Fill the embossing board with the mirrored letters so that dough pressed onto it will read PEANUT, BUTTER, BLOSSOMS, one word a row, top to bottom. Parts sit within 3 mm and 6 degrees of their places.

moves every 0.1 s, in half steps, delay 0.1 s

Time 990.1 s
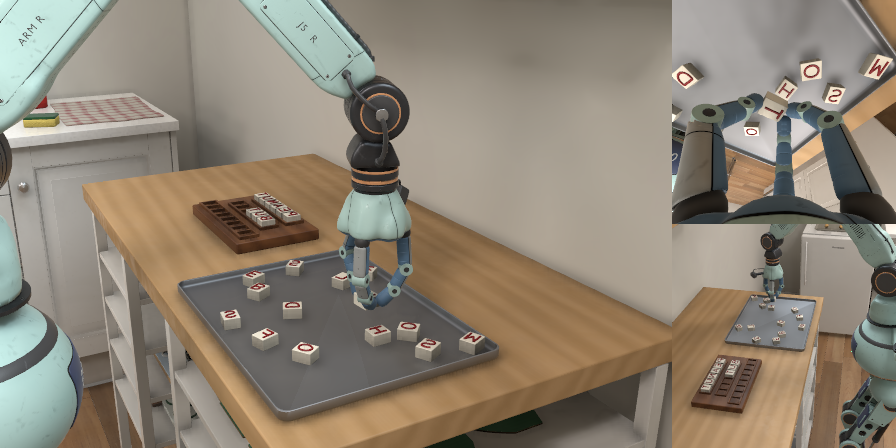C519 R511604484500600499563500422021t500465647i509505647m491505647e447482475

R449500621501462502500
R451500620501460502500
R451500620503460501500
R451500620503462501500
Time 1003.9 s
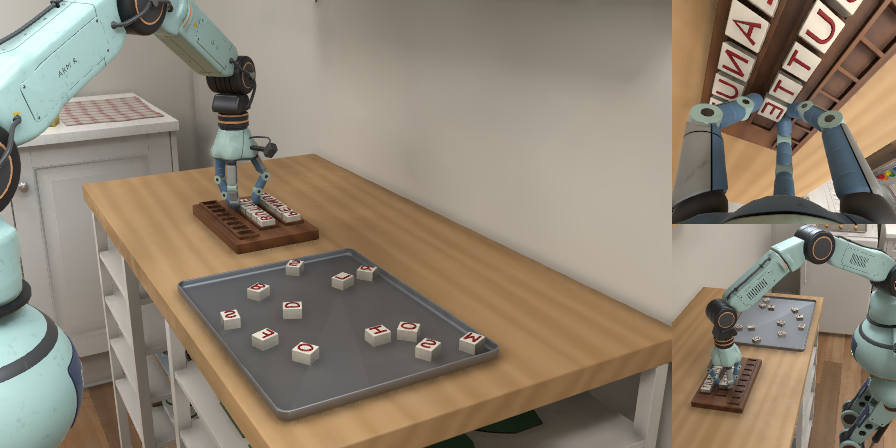C519 R451612609500600500411500454026t500462646i511506647m489506647e423511536

Rt500494500m497502500
Rt500498500m498501500
Rm499501500
Rt500501500
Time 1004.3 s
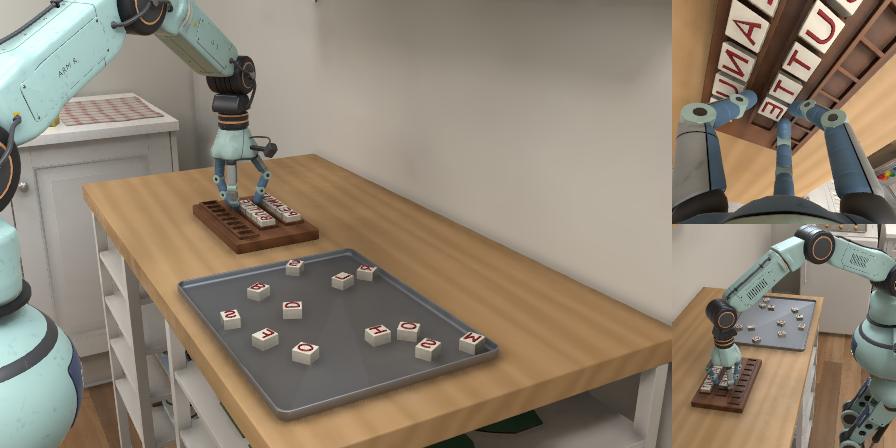C519 R451612609500600500411500454032t500458646i513507647m487508647e423511536

Rt500501500i500500499
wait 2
R497486499
R498470497
R511462484500504500500
R528464465500512500500
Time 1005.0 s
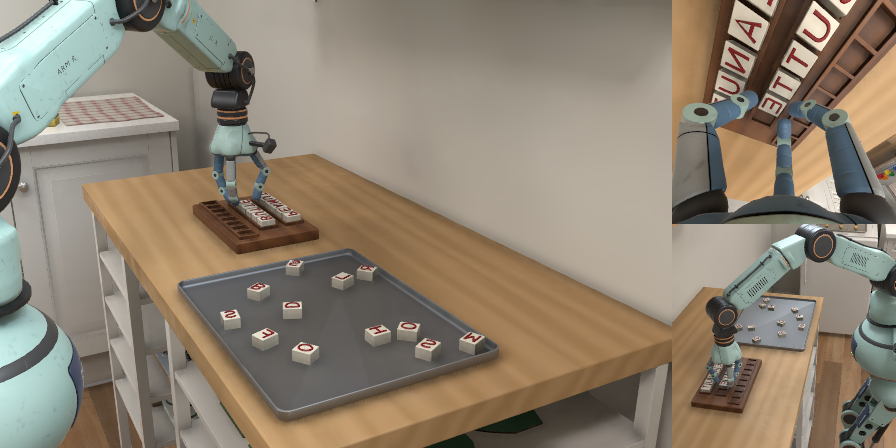C519 R450609609500600500411500454031t500458646i513507646m487508647e423509535

R544478446500520500500
R557492430498524501500
R567500416498528501500
R575500409500530500500
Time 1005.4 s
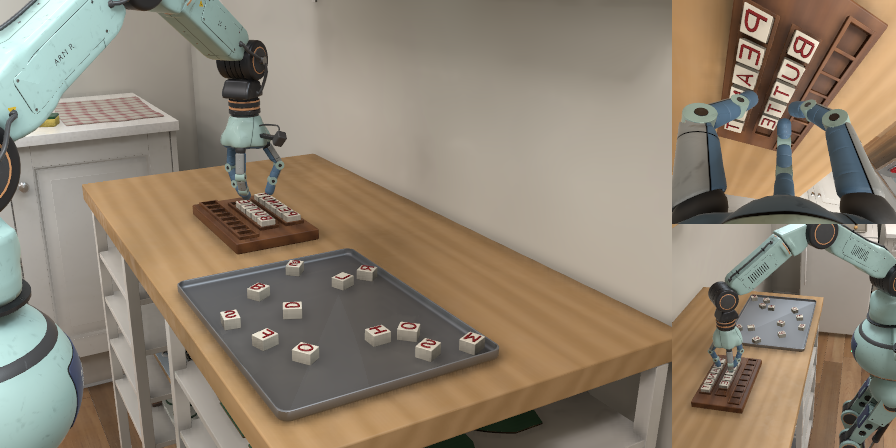C519 R461604595500600500405500469031t500458646i513507646m487508647e429499525

R577500405500532500500
R575500406497532499500
R575500406497532499500
R577498405500532500500
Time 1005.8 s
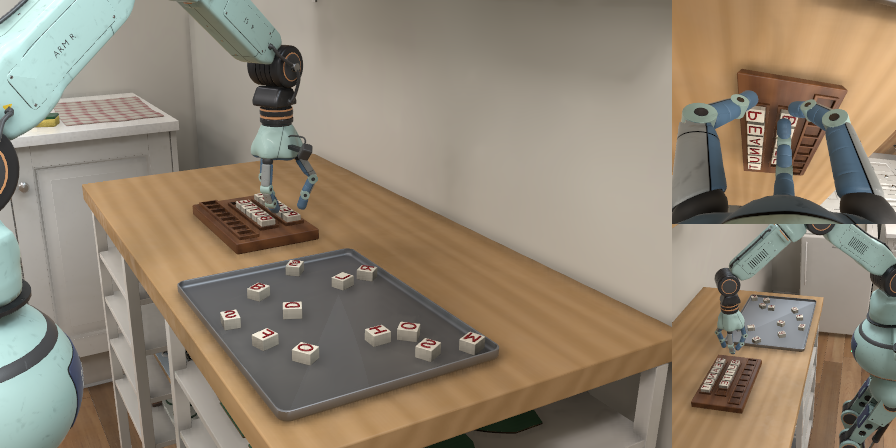C519 R478604574500600500400500493031t500458646i513507646m487508647e436493514

R578500407500532500500
R575500406497532499500
R573506410497532499500
R572512413499532498500
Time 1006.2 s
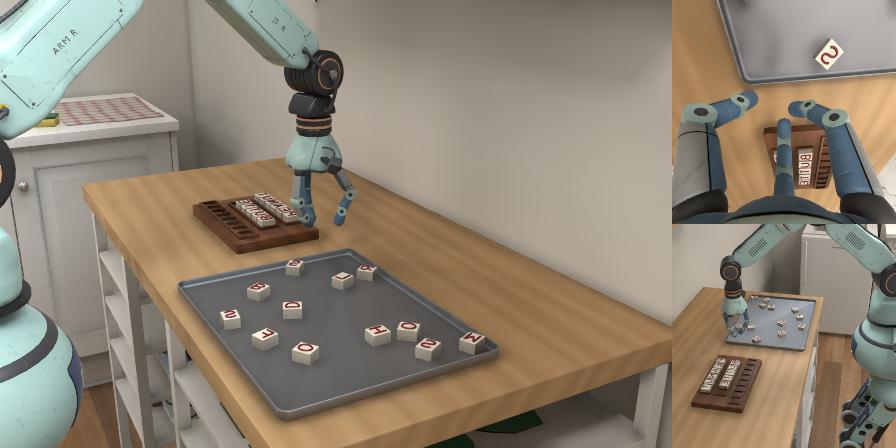C519 R493604556499600500401499514031t500458646i513507646m487508647e442492506

R561520425499526498500
R547524441499520498500
R532524461500512500500
R521520477500508500500
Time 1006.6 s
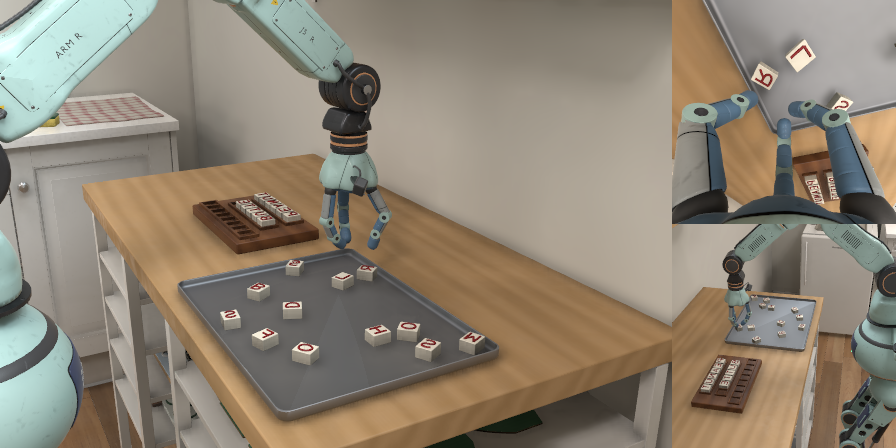C519 R508608538500600500406500535031t500458646i513507646m487508647e450494499

R510514489
R501508497
R498504501
hold
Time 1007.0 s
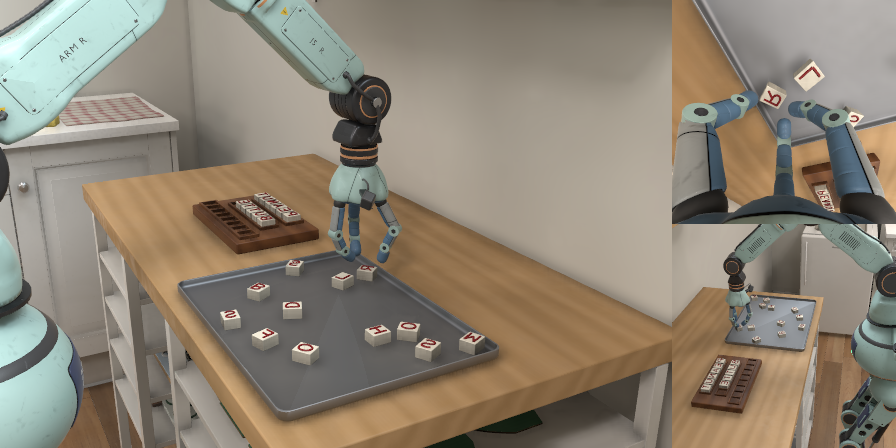C519 R510611536500600500407500537031t500458646i513507646m487508647e452496499

hold
R500500500
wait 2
R502510499500510500500
R502520496500518500500
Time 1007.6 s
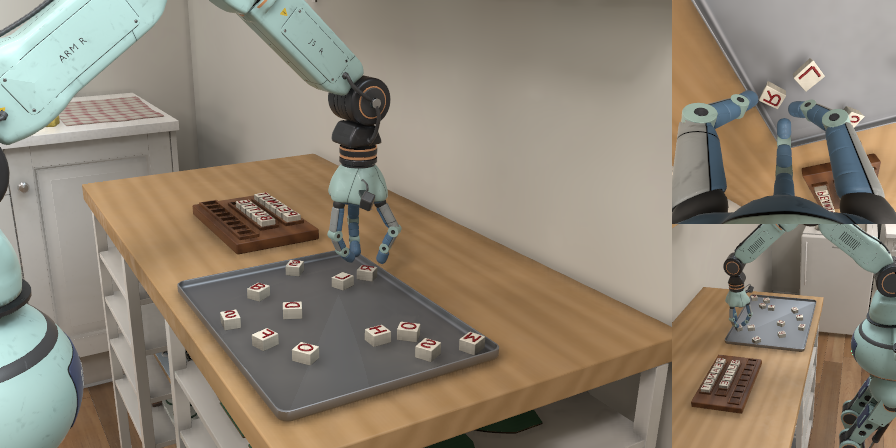C519 R510611536500600500408500538031t500458646i513507646m487508647e452496499

R501522497500512500500
R499520498
R500516500
R500510500
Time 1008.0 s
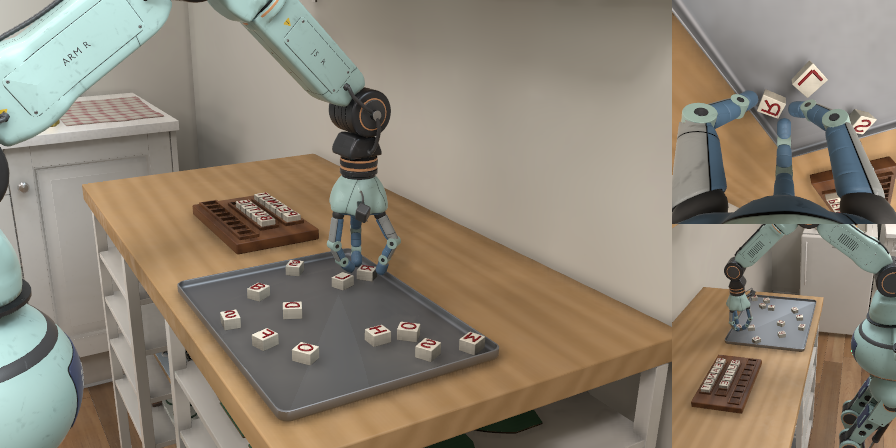C519 R510617536500600500411500545031t500458646i513507646m487508647e454498500

R500504500
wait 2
Rt500506500i497499500m502498500
hold
Rt500506500m503498500
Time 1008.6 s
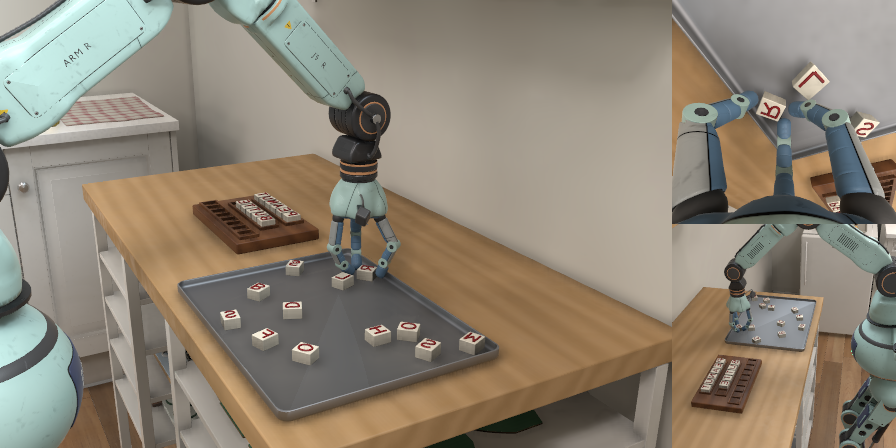C519 R510617536500600500411500545030t500460647i512507646m487508647e454498500

Ri498498500m503498499
Rt500505500m503498499
Rt500506500m503498499
Rt500507499i498499500m503497499
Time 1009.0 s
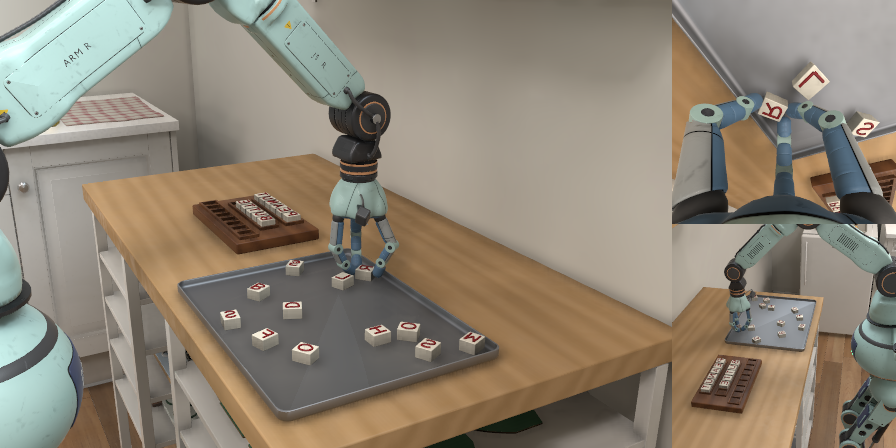C519 R510617536500600500411500545023t500465647i510506647m489507647e454498500

Rt500507498i497498499
Ri497497499m503495498
Rt500505498i497496499m503493498
hold
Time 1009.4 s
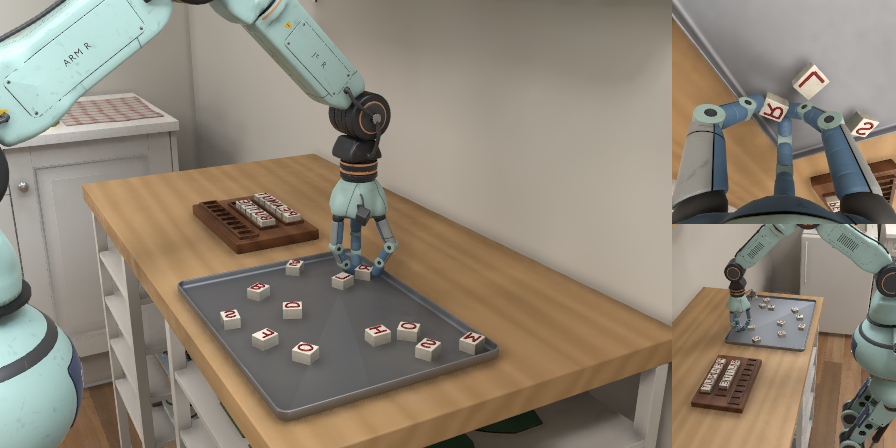C519 R510617536500600500411500545022t500467647i509506647m490507648e454498500

hold
R500486500
R499470503500502500500
R489458516500514500500
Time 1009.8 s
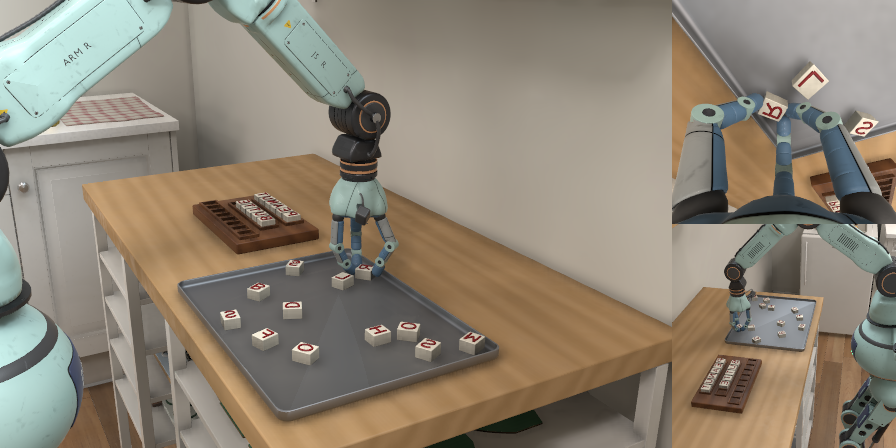C519 R510615536500600500411500545022t500465647i508505648m489506648e452497499

R477452534500526500500
R464456554498540501500
R453466571498554501500
R444480583499564498500
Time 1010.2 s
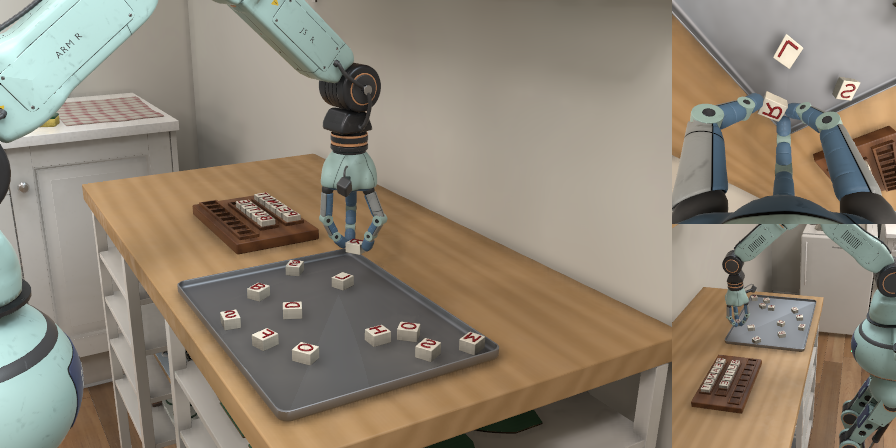C519 R504605545500600500424500566022t500465647i508505648m489506648e446493503

R440494591500570500500
R436502593498574501500
R438502595500574500500
R436500593500572500500
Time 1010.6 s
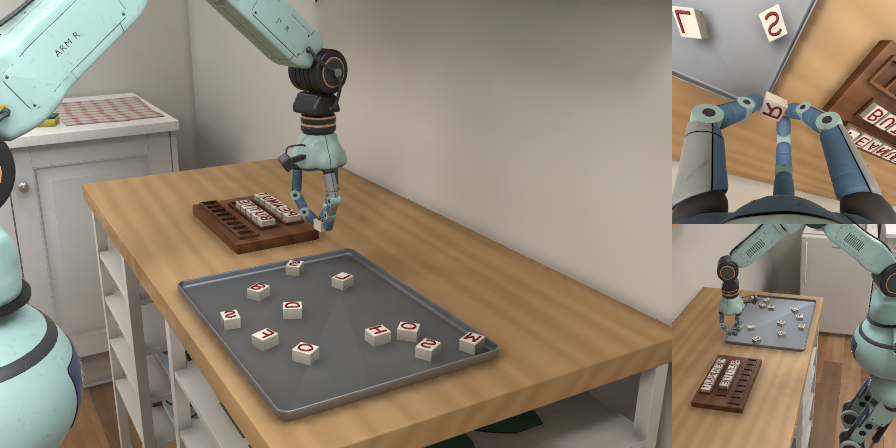C519 R490604565500600499469501595022t500465647i508505648m489506648e440495513

R436500593500574500500
R438500595502574499500
R438502595502574499500
R436502593500574500500
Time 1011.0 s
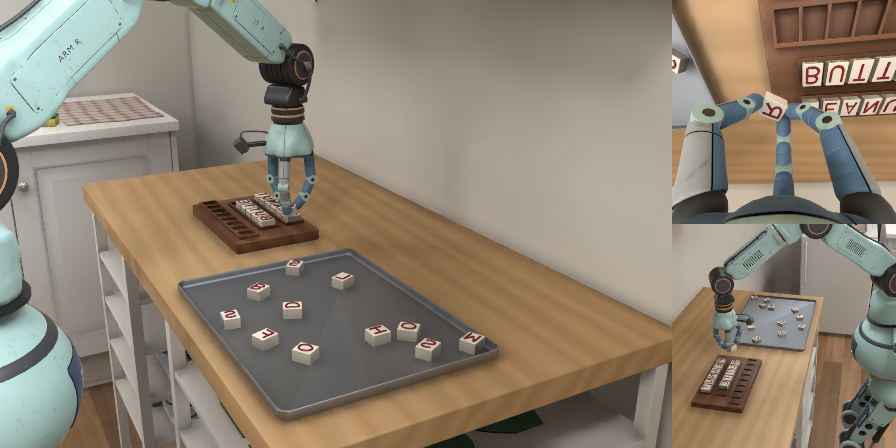C519 R476604586501600499525500597022t500465647i508505648m489506648e433501524

R438502592501574502500
R438504595503574501500
R442506590502568499500
R451510575500558500500
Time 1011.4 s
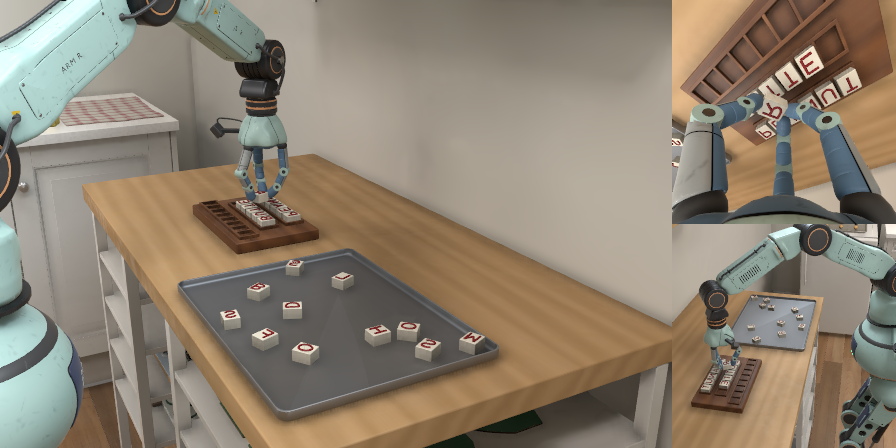C519 R463604604500600499568501574022t500465647i508505648m489506648e429509532

R461512558500546500500
R474508538502532499500
R484504523502518499500
R493504512503508501500
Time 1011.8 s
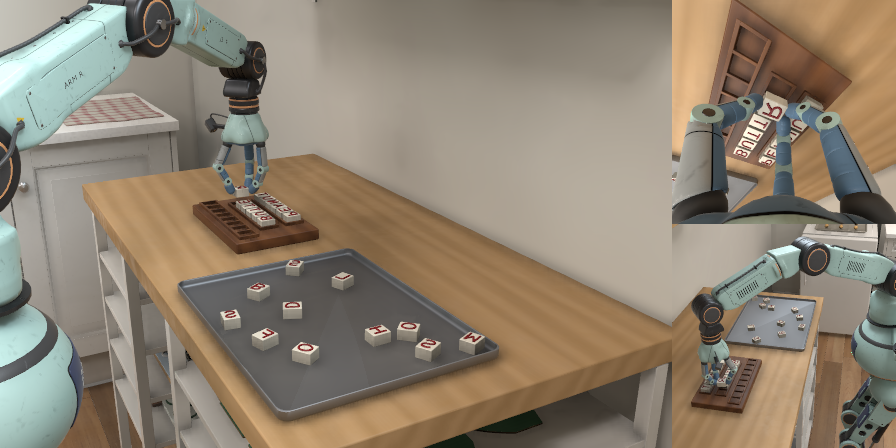C519 R455606618500600499589500545022t500465647i508505648m489506648e424520540

R500506504
R502506499500500500500
hold
hold
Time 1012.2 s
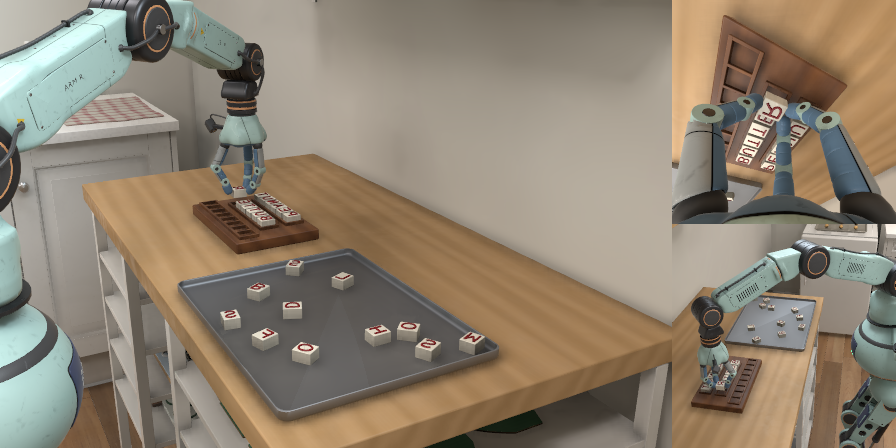C519 R454607619500600500591500542022t500465647i508505648m489506648e424521541

hold
hold
R501506502500496500500
R502514503500494500500
R501518502500496500500
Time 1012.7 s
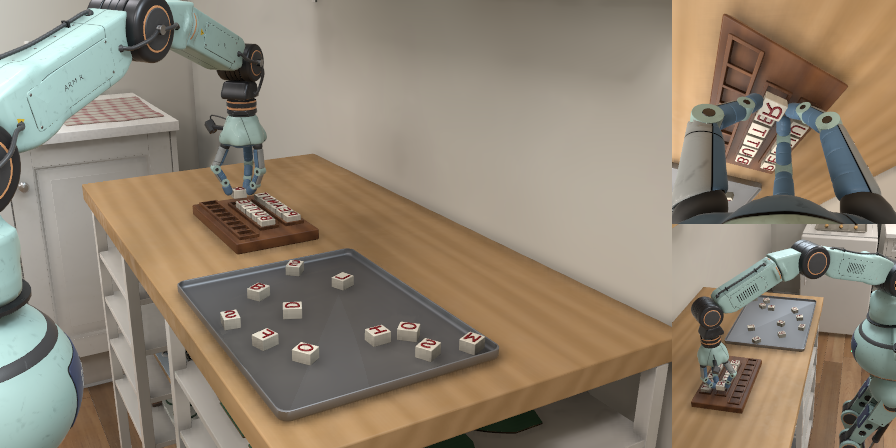C519 R454608619500600500590500543022t500465647i508505648m489506648e424522541

R500518500
R500514500
R500510500
hold
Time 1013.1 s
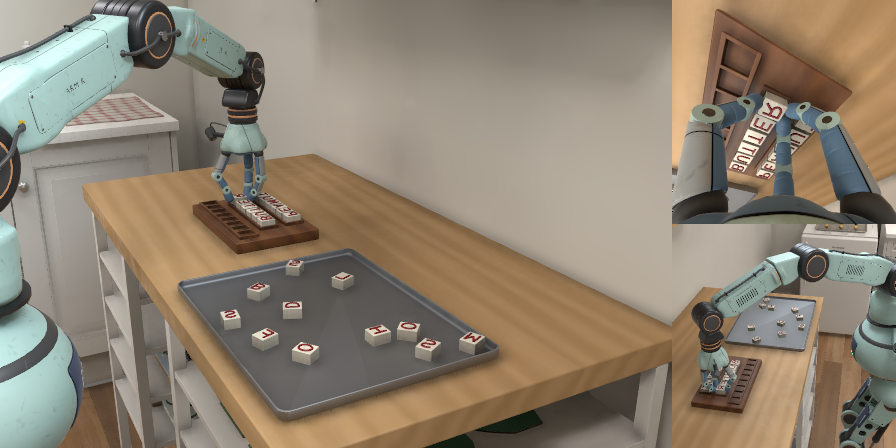C519 R454612619500600500589500545022t500465647i508505648m489505648e424524542

hold
Rt500494500i503501500m498501500
hold
Rt500494500
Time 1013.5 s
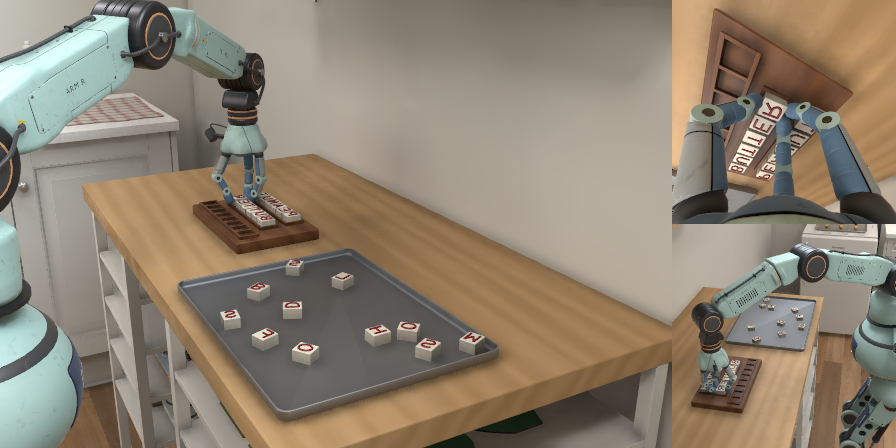C519 R454612619500600500589500545024t500462647i509505647m489505648e424524542

Rt500494500i502502501m497502501
Rt500497500i501501500m496502501
Rt500499500i502502501
Rt500501500i502502501m496502502
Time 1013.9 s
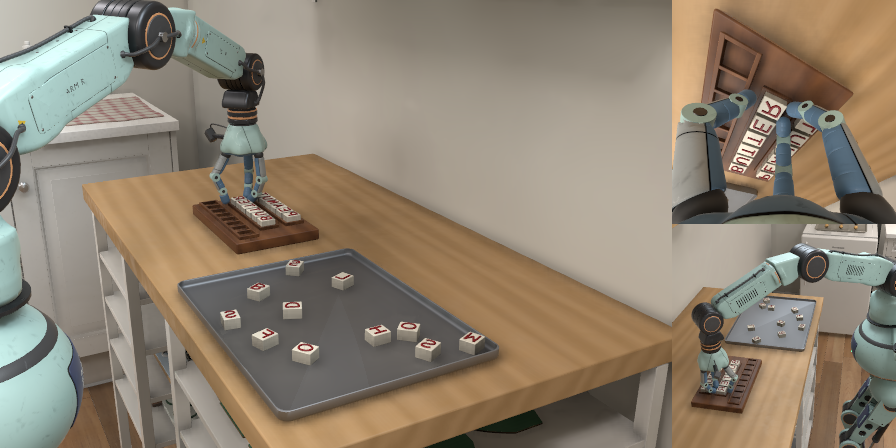C519 R454612619500600500589500545032t500457647i512507648m487507648e424524542

Rm498501501
Rm500500501
Ri500500499m501500501
Ri499499499m503499500
hold
R498500501
R501488502
R503472498m500501500
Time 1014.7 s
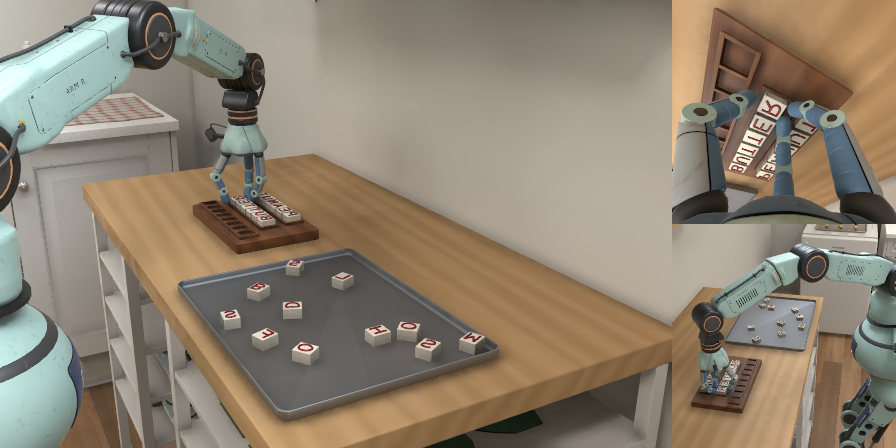C519 R454612619500600500589500545030t500457647i511507647m489506648e424524541

R508462478500496500500t500501500m498501500
R508462454500492500500i501500500
R514476426500488500500t500501500m497501500
R518492403500486500500m498502500
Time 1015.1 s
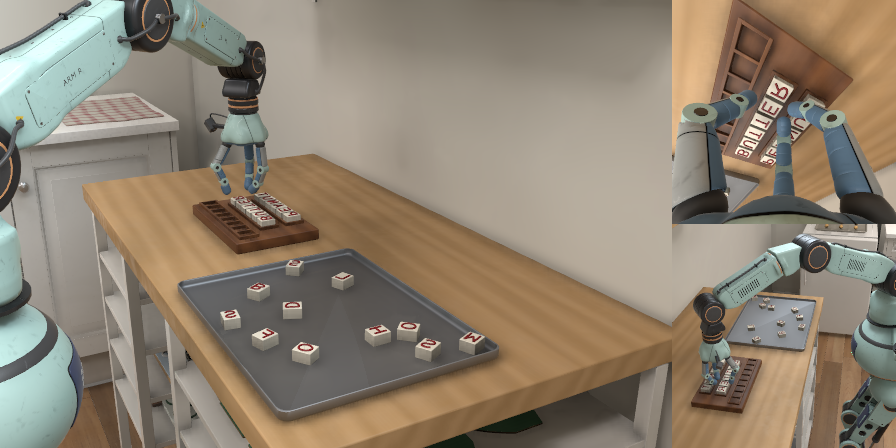C519 R456604613500600500587500548030t500458647i512507647m488507648e425510535

R521498384498482501500i501501500
R521498374498480501500i501500499m499501499
R524500368498480501500
R524500368498478501500m500500499
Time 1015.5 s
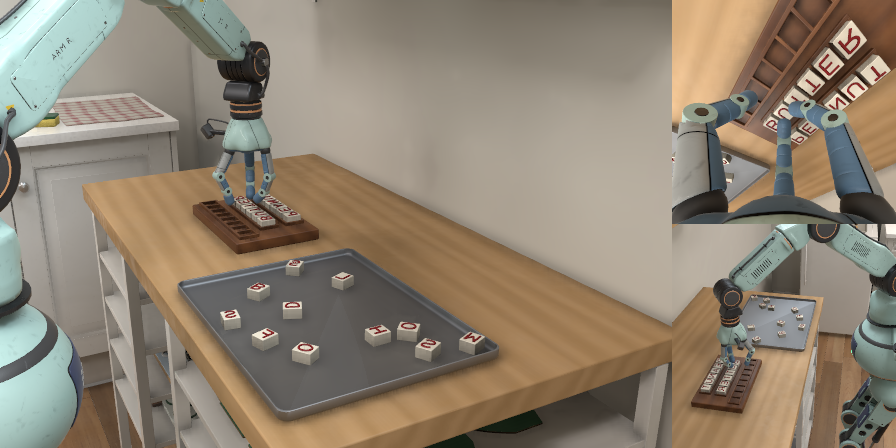C519 R460604590500600500581499559032t500458647i513508647m486508648e427496523

R524500371498478501500
R524500371498480501500
R524498371498480501500
R525500369497480499500
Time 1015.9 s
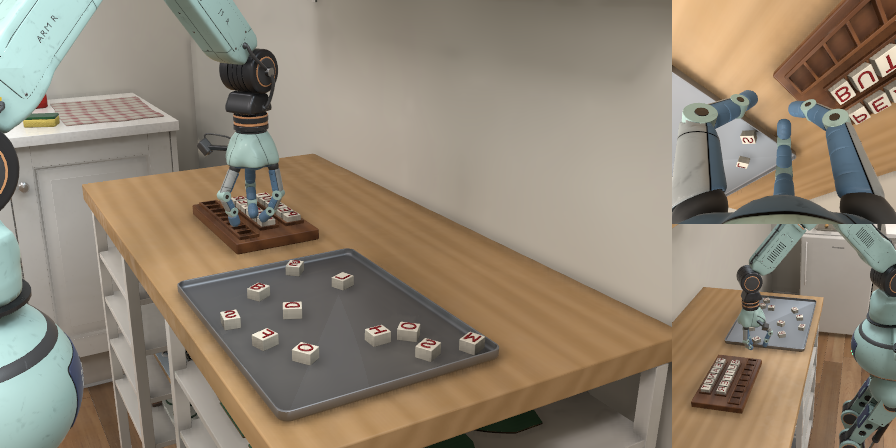C519 R465604561500600501570500571032t500458647i513507646m486508647e428483507

R525506372497480499500
R522512379498480501500
R519518400498484501500
R516524421497488499500
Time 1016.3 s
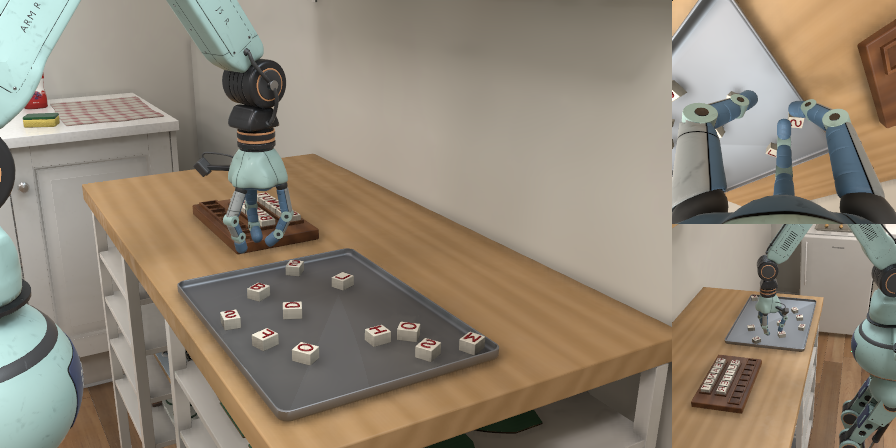C519 R471605530500600501557500582032t500458647i513507646m486508647e430476492

R510526446499490498500
R507522467
R505514485497498499500
R501508497
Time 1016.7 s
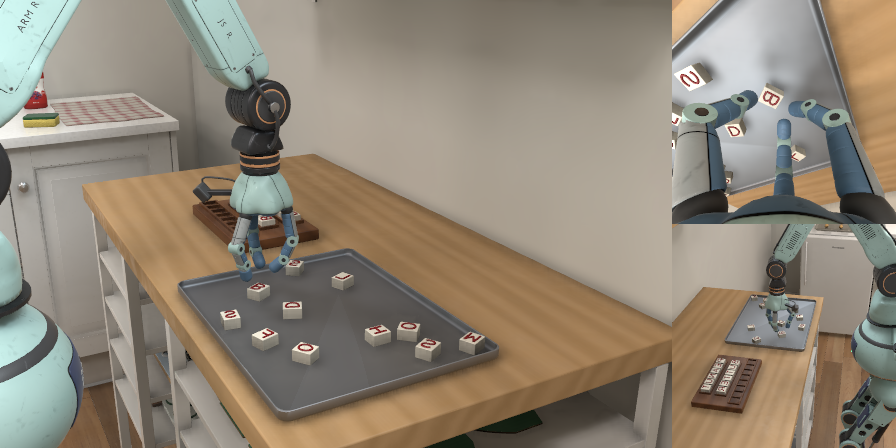C519 R473610520500600501552499585032t500458647i513507646m487508647e433476490

R498506501500500500500
hold
hold
hold
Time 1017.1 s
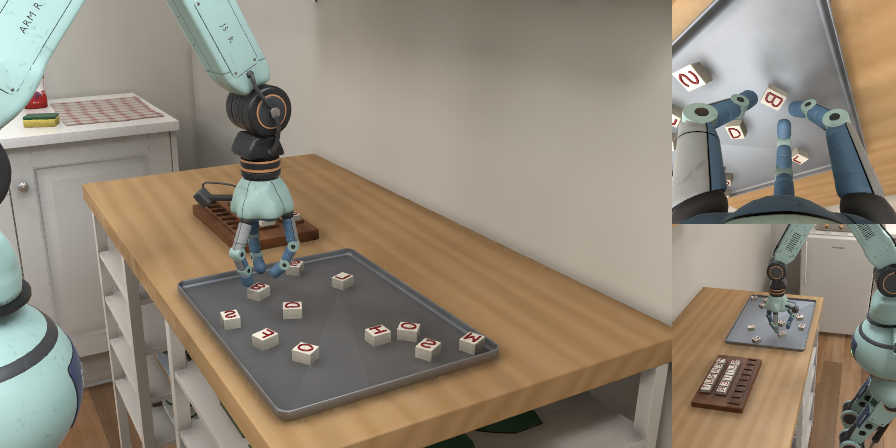C519 R473611519500600500552500585032t500458647i513507646m487508647e434477490

hold
R500510500
R500518500
R500522500
R500520500
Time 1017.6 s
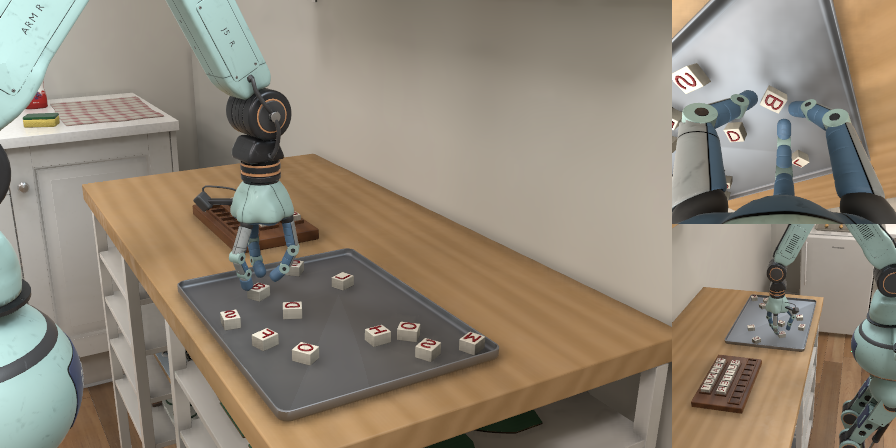C519 R473614520500600500552500585032t500458647i513507646m487508647e436478492

R498516501
R500510500
hold
hold
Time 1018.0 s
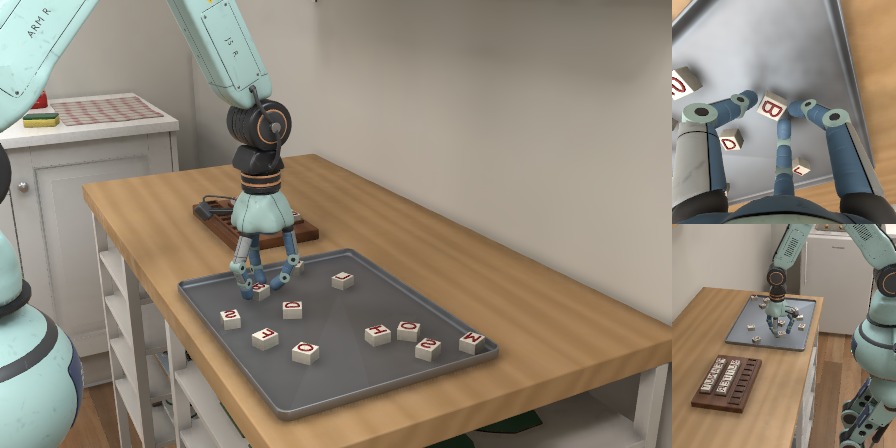C519 R473617520500600500552500585032t500458647i513507646m487508647e437480493

hold
Rt500507500i497499500m502498500
hold
Rt500506500m503498500
Ri497498500m503499500
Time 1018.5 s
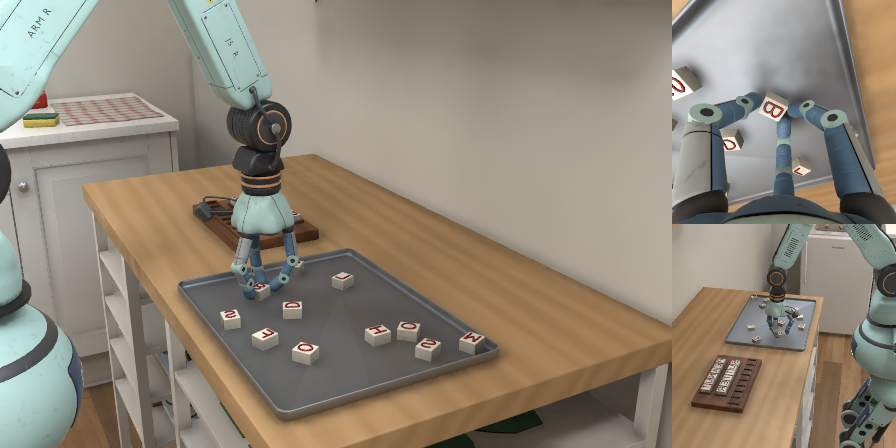C519 R473617519500600500552500585025t500464647i511507647m488507647e437480493

Rt500504499
Rt500505499m503498500
Rt500507499i498497500
Rm503497500
Rt500507498i498496499m504496498
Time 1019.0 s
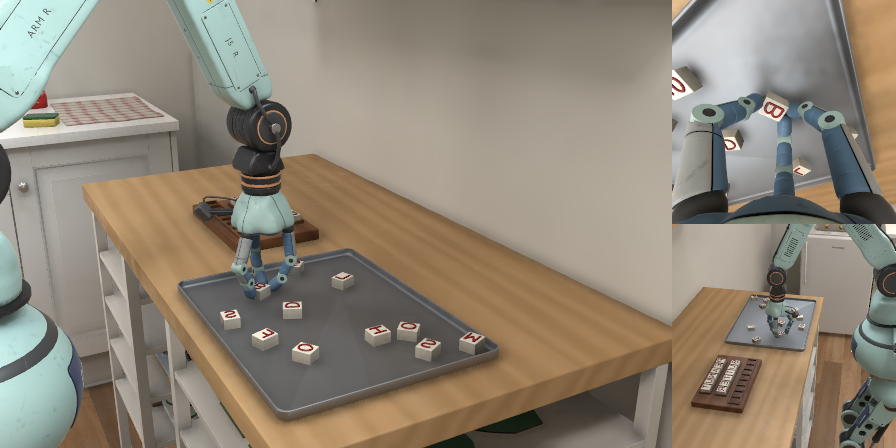C519 R473617519500600500552500585022t500466647i510506648m490507648e437480492

Ri497495498m504495497
Rt500506498i497494497m502495498
hold
R500498500
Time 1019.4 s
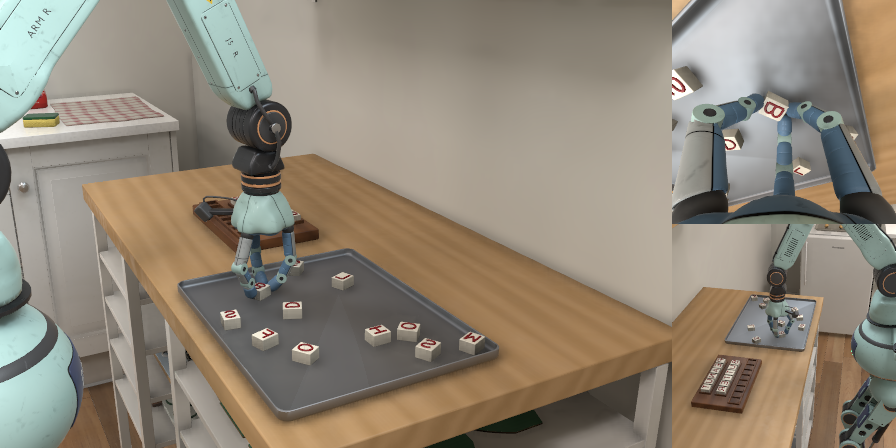C519 R473617519500600500552500585021t500466647i509506648m491506648e437480492

R500486500
R499472503
R497458509500488500500
R493452519500472500500
